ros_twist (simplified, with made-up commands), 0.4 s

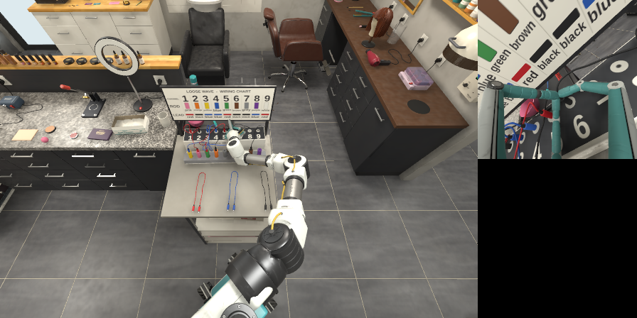R 729 -618 1028, 74 -54 -40, -46 2 -89, 0, tips 0 -2 166, 7 3 167, -6 1 166. Base. Head -42 57. Camera 21 -53 2044, 40 -35 -84, -66 -75 0

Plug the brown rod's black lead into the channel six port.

twist: {linear: {x: 0.005, y: -0.003, z: 0.023}, angular: {x: 0.00, y: 0.00, z: 0.00}}
gripper: {position: 0.008}
thumb: {thumb_x: 0.000, thumb_y: 0.000, thumb_z: 0.000}
index: {index_x: 0.000, index_y: 0.000, index_z: 0.000}
middle: {middle_x: 0.000, middle_y: 0.000, middle_z: 0.000}
cmd_vel: {linear: {x: 0.000, y: 0.000}, angular: {z: 0.000}}
head: {pan: 0.00, tilt: 0.00}
